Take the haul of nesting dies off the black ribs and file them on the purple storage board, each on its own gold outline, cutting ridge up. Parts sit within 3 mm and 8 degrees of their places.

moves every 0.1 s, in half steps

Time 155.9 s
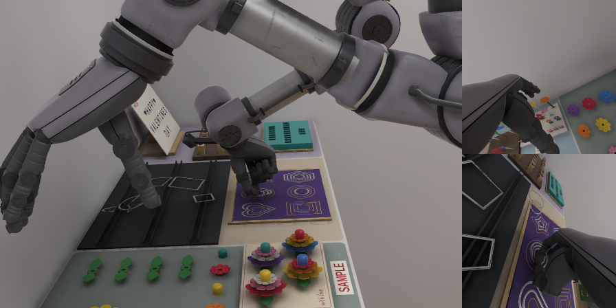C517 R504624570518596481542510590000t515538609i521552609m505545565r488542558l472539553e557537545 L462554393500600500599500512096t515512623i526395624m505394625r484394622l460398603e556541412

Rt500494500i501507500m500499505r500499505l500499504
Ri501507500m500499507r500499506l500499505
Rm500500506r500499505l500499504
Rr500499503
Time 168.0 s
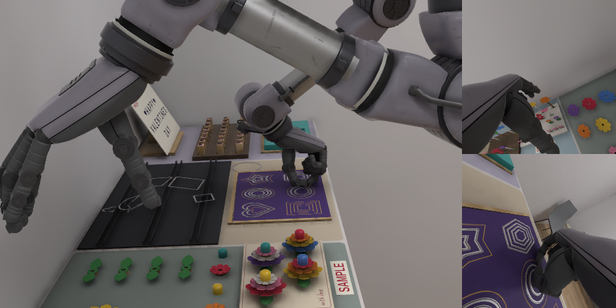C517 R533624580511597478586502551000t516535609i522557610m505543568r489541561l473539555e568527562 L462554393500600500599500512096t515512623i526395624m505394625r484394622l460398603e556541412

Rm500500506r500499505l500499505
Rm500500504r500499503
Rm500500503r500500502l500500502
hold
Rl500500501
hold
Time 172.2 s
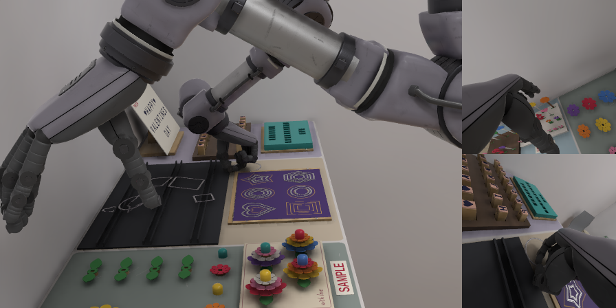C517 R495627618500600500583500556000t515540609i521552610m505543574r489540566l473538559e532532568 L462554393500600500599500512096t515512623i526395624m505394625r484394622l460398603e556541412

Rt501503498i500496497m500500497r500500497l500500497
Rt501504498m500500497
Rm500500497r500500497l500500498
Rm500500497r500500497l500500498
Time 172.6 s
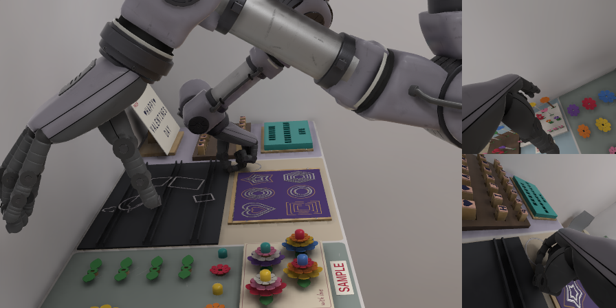C517 R495627618500600500583500556000t515540608i521552609m505543571r489540563l473538556e532532568 L462554393500600500599500512096t515512623i526395624m505394625r484394622l460398603e556541412

Rm500500497l500500498
Rm500500497r500500497l500500498
R500492500
R500480500m500500497r500501498l500501498
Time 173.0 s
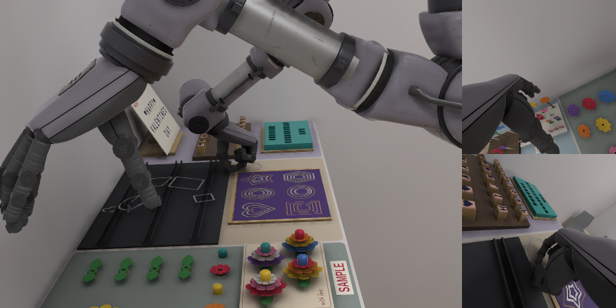C517 R495626618500600500583500556000t515540608i521552609m505543567r489540559l473538554e532531568 L462554393500600500599500512096t515512623i526395624m505394625r484394622l460398603e556541412

R502464499
R504452489500498500500
R506446460500496500500m500501499r500501499l500501499
R508448427500494500500
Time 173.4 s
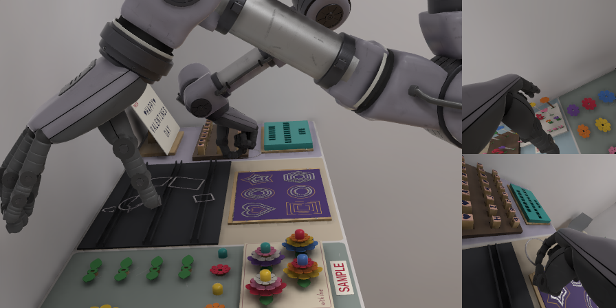C517 R496616614500600501582500558000t515540608i521552609m505544565r488541558l473539552e543528573 L462554393500600500599500512096t515512623i526395624m505394625r484394622l460398603e556541412

R510464399498492499500
R513482383498492499500
R515502377498492499500
R514518379500492500500
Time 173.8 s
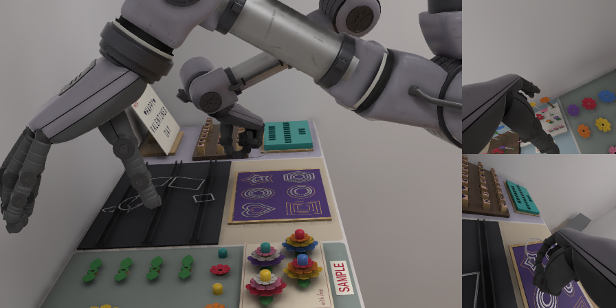C517 R499611590500600500578500563000t515540608i521552609m505544564r488542557l472539552e554532562 L462554393500600500599500512096t515512623i526395624m505394625r484394622l460398603e556541412

R512528393
R507532414500496500500
R504528445
R504520466
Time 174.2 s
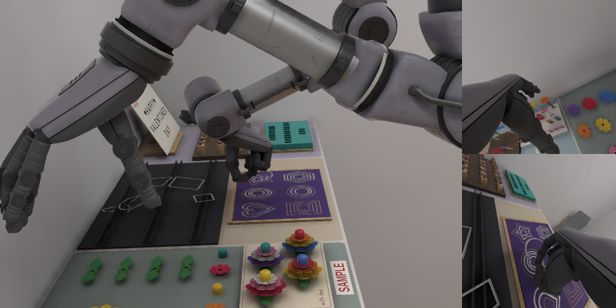C517 R501617571500600500576500565000t515540608i521552609m505544564r488542557l472539552e556537543 L462554392500600500599500512096t515512623i526395624m505394625r484394622l460398603e556541413

R503510484498500499500
hold
hold
hold
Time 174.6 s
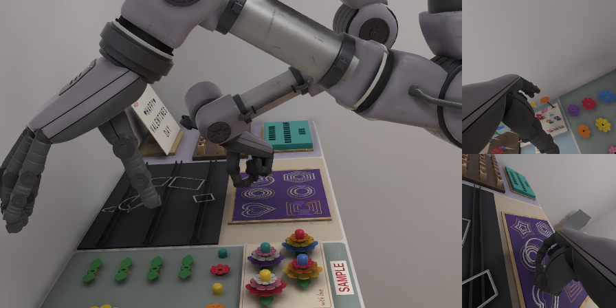C517 R501618569500600500576500565000t515540608i521552609m505544564r488542557l472539552e555538542 L462554393500600500599500512096t515512623i526395624m505394625r484394622l460398603e556541412

R498512499504500499500
R497524497510500501500
R497526495
R501522498
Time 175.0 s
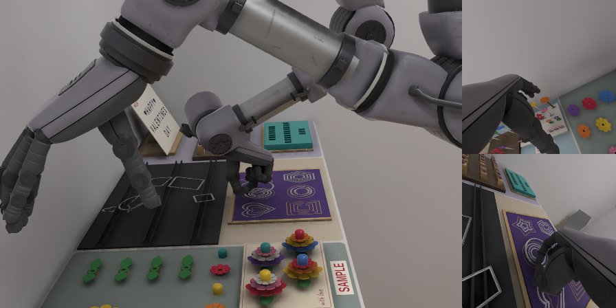C517 R501622569500600504576497565000t515540608i521552609m505544564r488542557l472539552e553539539 L462554392500600500599500512096t515512623i526395624m505394625r484394622l460398603e556541412

R499516502502500501500
R500510500t501503499i500497499
R500506500500500500500t500501500i500499500
R500502500t500499500i500501500
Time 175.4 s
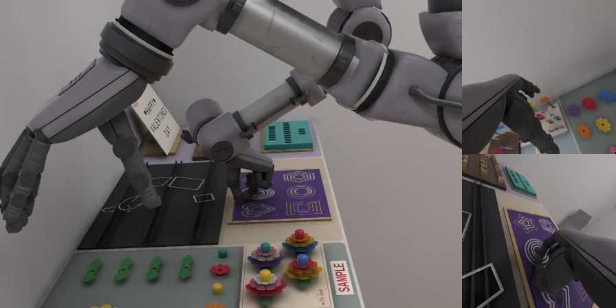C517 R501625569500600505576497565000t515540608i521552610m505544564r488542557l472539552e552539538 L462554393500600500599500512096t515512623i526395624m505394625r484394622l460398603e556541412

hold
Rt500498500i500503500m500500502r500500501l500500501
Rt500494500i501506500m500499505r500499505l500499504
Rt500494500i501507500m500500506r500499505l500499505
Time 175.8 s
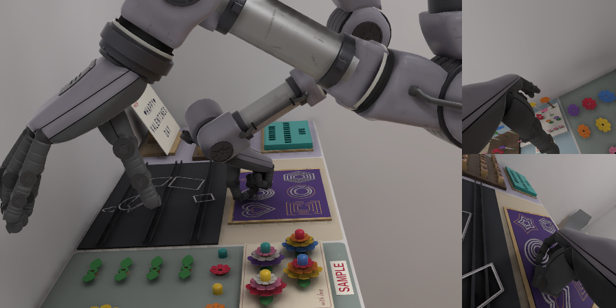C517 R501625569500600505576497565000t515537608i522555610m505544567r488541559l473539553e552539538 L462554393500600500599500512096t515512623i526395624m505394625r484394622l460398603e556541412

Rm500500506r500499505l500499505
Rm500500505r500499504l500499504
hold
Rr500500502
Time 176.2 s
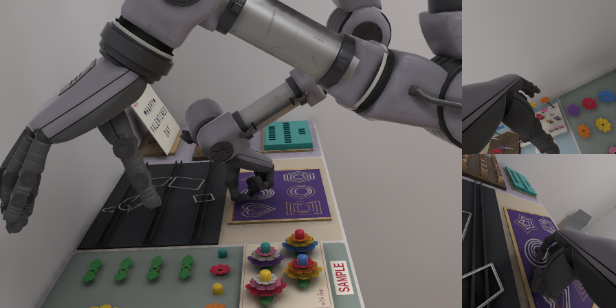C517 R501625569500600505576497565004t515532608i522560610m505544574r489540565l473537559e552539538 L462554393500600500599500512096t515512623i526395624m505394625r484394622l460398603e556541412

hold
hold
R500490500
R500476500500498500500
R496464501499486502500
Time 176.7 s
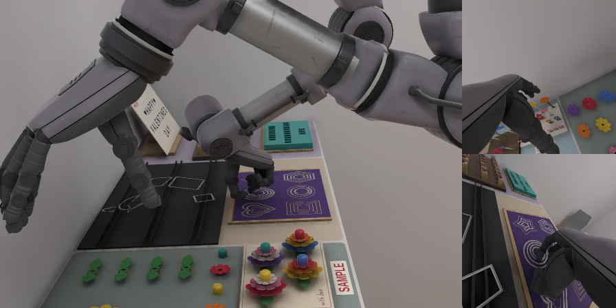C517 R501622569500600505575497566004t515532608i522560610m505544574r489540566l473537559e553539538 L462554393500600500599500512096t515512623i526395624m505394625r484394622l460398603e556541412

R491456501499470502500t500502500i500498500
R483456501496446505500t500501500i500499500
R474462503494428506500t501503499i500497499m500500499r500500499l500500499
R470468503494418506500t500501500i500499500m500500501r500500501l500500501
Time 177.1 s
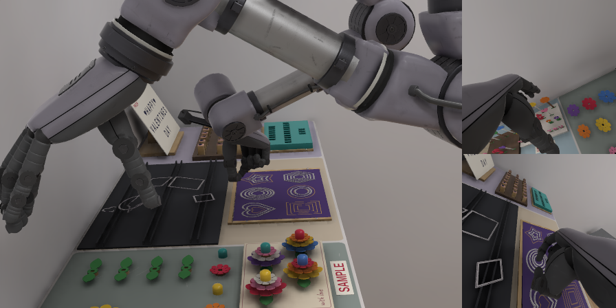C517 R497613569495600501546501589002t515534608i522559609m505544574r489540566l473537559e563536539 L462554393500600500599500512096t515512623i526395624m505394625r484394622l460398603e556541412

R465474504491416508500t500499500m500500501r500500501l500500501
R461478505490412505500t500502499i500498499m500500499r500500499l500500499
R458482506490414505500t500500501i500499500m500499500r500500499l500500499
R455484505489412503500t500501500m500499500
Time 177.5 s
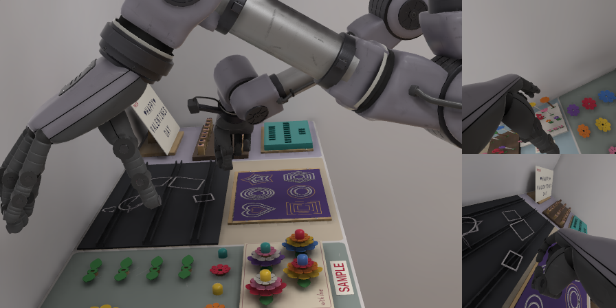C517 R488608570495599490482509598000t516535608i522557609m505543574r489540565l473537559e573531546 L462554393500600500599500512096t515512623i526395624m505394625r484394622l460398603e556541412

R455488505489412501500t500503499i500497499m500500499r500500499l500500499
R453492504490412499500t500501500i500500501m500501500r500500501l500500501
R453494504489416496500t500502499i500498499m500500499r500500499l500501500
R449496503489414496500t500499501i500501501m500500501r500500501l500500501
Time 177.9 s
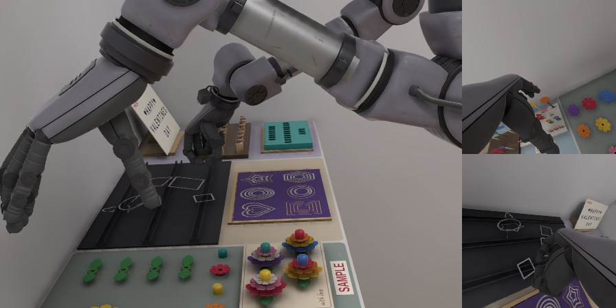C517 R479606570506598482426516566000t516537608i522556609m505544573r489540565l473538559e571525563 L462554393500600500599500512096t515512623i526395624m505394625r484394622l460398603e556541412

R445498502489412495500
R445500502492414491500
R443502501494418492500
R443504501495418490500
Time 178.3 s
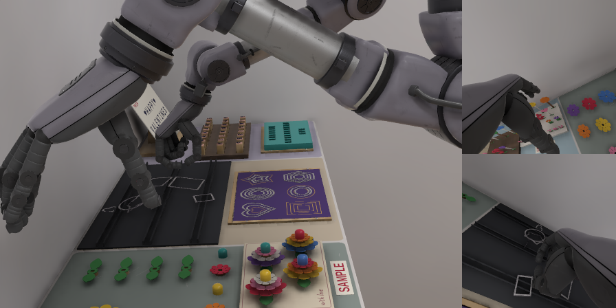C517 R467606570523596486403524506000t516536608i522556610m505543574r489540566l473537559e556524575 L462554393500600500599500512096t515512623i526395624m505394625r484394622l460398603e556541412

R443506501497416491500
R437510500499414489500
R437514500501416490500
R440516496500424492500
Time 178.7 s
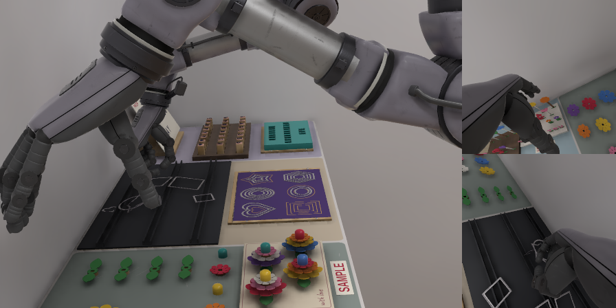C517 R455609571534594504421531447000t516536608i522556610m505543574r489540566l473537559e532529572 L462554393500600500599500512096t515512623i526395624m505394625r484394622l460398603e556541413

R451516497502438492500
R463514497504456495500
R475512499502472499500
R489508501502486499500
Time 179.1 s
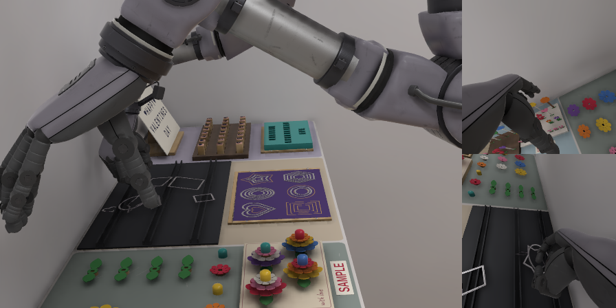C517 R446612571534593517445534423000t516536608i522556610m505543574r489540566l473537559e513531563 L462554393500600500599500512096t515512623i526395624m505394625r484394622l460398603e556541413

hold
R500500500500500500500
hold
R500500500
R507506496
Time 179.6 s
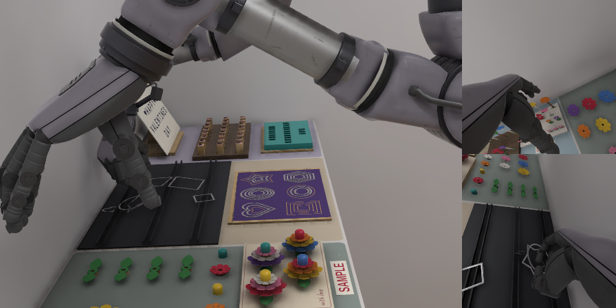C517 R446612571534592518447534423000t516536608i522556610m505543574r489540566l473537559e512531563 L462554393500600500599500512096t515512623i526395624m505394625r484394622l460398603e556541412

R512512493
R514516494
R511516497
R509514499
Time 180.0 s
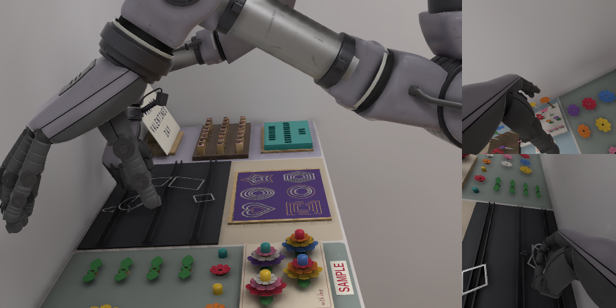C517 R448615570534592518447534423000t516536608i522556610m505543574r489540566l473537559e514532562 L462554393500600500599500512096t515512623i526395624m505394625r484394622l460398603e556541412

R506512500
R504508501
R502506501
hold
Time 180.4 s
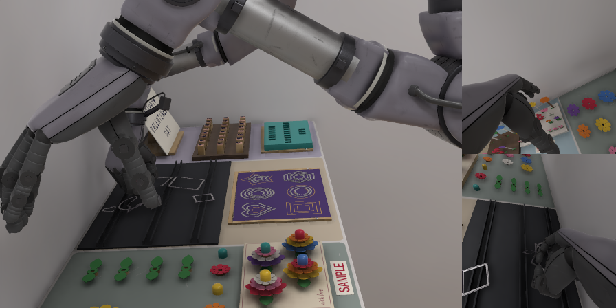C517 R450617570534592518447534423000t516536608i522556610m505543574r489540566l473537559e514532561 L462554393500600500599500512096t515512623i526395624m505394625r484394622l460398603e556541412

hold
R500500500t500502500i500498500
Rt500505500i500495500
Ri500495500
Rt500504500i500496500
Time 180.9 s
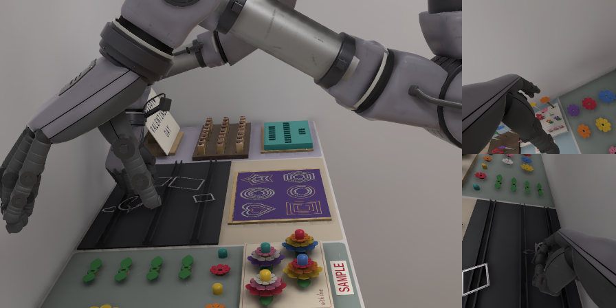C517 R450617570534592518447534423000t516540608i521552610m505543574r489540566l473537559e514532561 L462554393500600500599500512096t515512623i526395624m505394625r484394622l460398603e556541412

Rt500499500i500499500
Rt501502498i500497497m500500499r500500499l500500499
Rt501505498i500495497m500500497r500500497l500500497
hold
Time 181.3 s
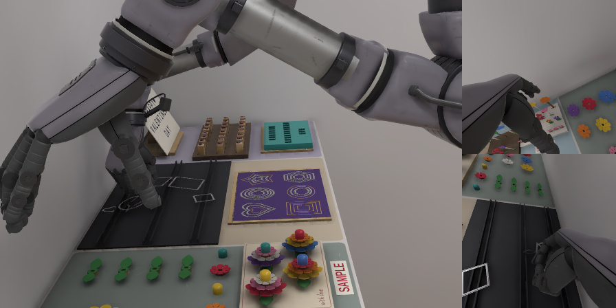C517 R450617570534592518447534423000t516539608i521552610m505543573r489540565l473537558e514532561 L462554393500600500599500512096t515512623i526395624m505394625r484394622l460398603e556541412

Rm500500497r500500497l500500497
Rm500500497r500500497l500500498
R502494501m500500497r500500497l500500498
R506484502
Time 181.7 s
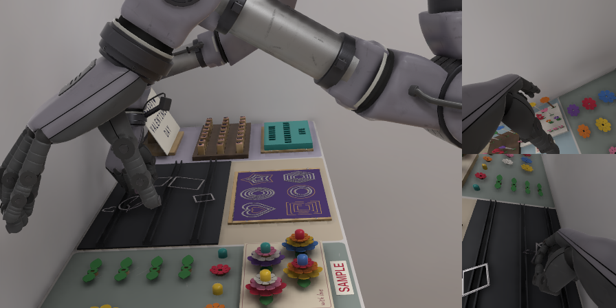C517 R450617570534592518447534423000t516540609i521552610m505544569r489540561l473537555e515532562 L462554393500600500599500512096t515512623i526395624m505394625r484394622l460398603e556541412

R509470505m500500497r500501497l500501498
R513458506
R534448519500492508500
R561444533498482520500m500501498r500501499l500501499
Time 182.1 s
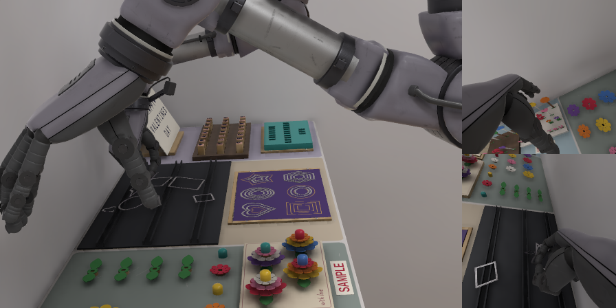C517 R453608572530593519448533422000t515540609i521552610m505544566r488541558l473538553e524530569 L461554392500600500599500512096t515512623i526395624m505394625r484394622l460398603e556541412

R590454548495476530500
R608470558492472533500
R617488563490472533500
R613502562488474532500
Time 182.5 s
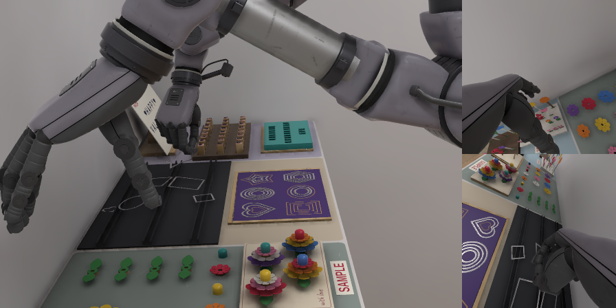C517 R475601584504598518458518411000t515540609i521552610m505545564r488542557l472539552e548506597 L462554393500600500599500512096t515512623i526395624m505394625r484394622l460398603e556541412

R602512556489478528500
R590518555493484523500
R584528553495486517500
R584538553493486515500
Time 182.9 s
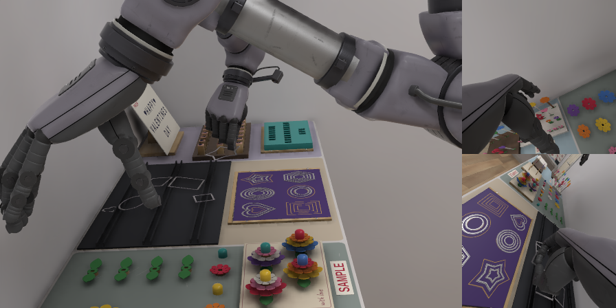C517 R495605595484598512469507405000t515540609i521552610m505545564r488542557l472539552e551488606 L462554393500600500599500512096t515512623i526395624m505394625r484394622l460398603e556541412

R574544544493486515500
R562548536494488513500
R545540524496492507500
R531530516497496503500
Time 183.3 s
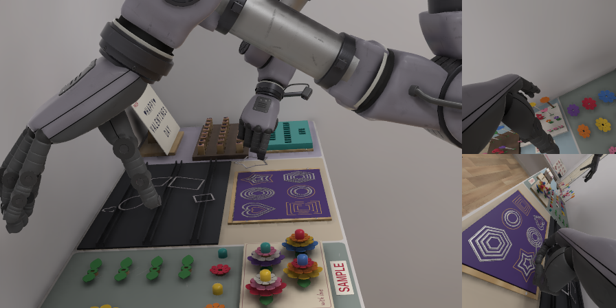C517 R509615603474596506477500403000t515540609i521552610m505545564r488542557l472539552e554498601 L462554393500600500599500512096t515512623i526395624m505394625r484394622l460398603e556541412

R514516509499498502500
hold
hold
R499514502499502502500
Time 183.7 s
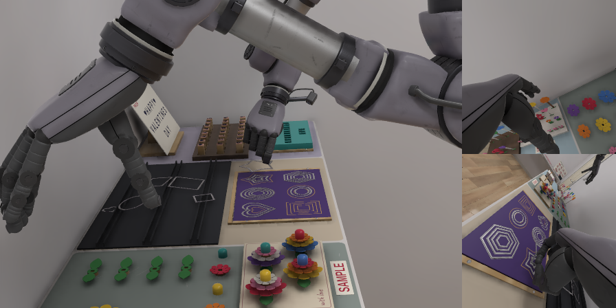C517 R510617604473596505478499402000t515540609i521552610m505545564r488542557l472539552e554500599 L462554393500600500599500512096t515512623i526395624m505394625r484394622l460398603e556541412

R501528502496504505500
R501528498496504505500
R500522500
R499516502
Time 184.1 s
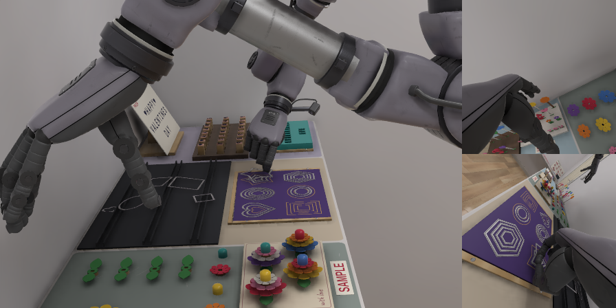C517 R510622604470595504476496403000t515540609i521552610m505545564r488542557l472539552e552508594 L462554393500600500599500512096t515512623i526395624m505394625r484394622l460398603e556541412

R498512499t501503498i500496498
R500506500t500501499i500499499
Rt500499500i500501500
hold
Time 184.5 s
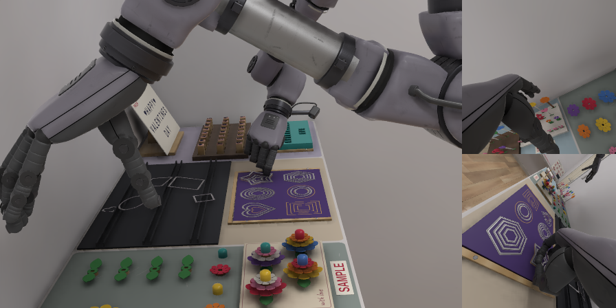C517 R510624604470595504476496403000t515540609i521552610m505545564r488542557l472539552e551509593 L462554393500600500599500512096t515512623i526395624m505394625r484394622l460398603e556541412

Rt500497500i500504500m500499503r500499503l500499502
Rt500494500i501506500m500499506r500499505l500499504
Rt500493500i501507500m500499507r500499506l500499505
Rt500496500m500500506r500499505l500499504
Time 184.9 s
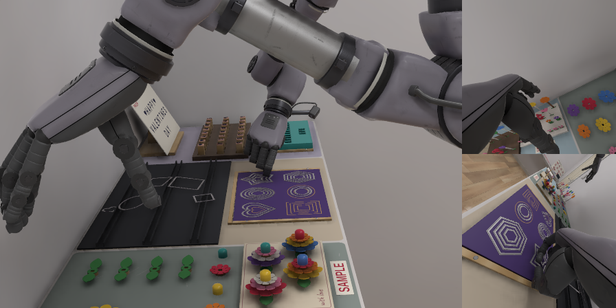C517 R510624604471595504476497403001t515534609i522558610m505543570r489541562l473538556e551509593 L462554393500600500599500512096t515512623i526395624m505394625r484394622l460398603e556541412

Rl500500503
Ri500501499r500500502l500500502
Rm500500501r500500501
hold
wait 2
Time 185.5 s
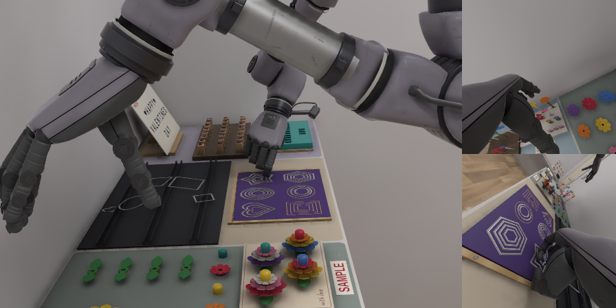C517 R510624604471595504476497403004t515532609i522561609m505543574r489540566l473538559e551509593 L462554393500600500599500512096t515512623i526395624m505394625r484394622l460398603e556541412

R500488500
R498474499
R494456500497504491500
R489442495489510480500t500498499i500502500
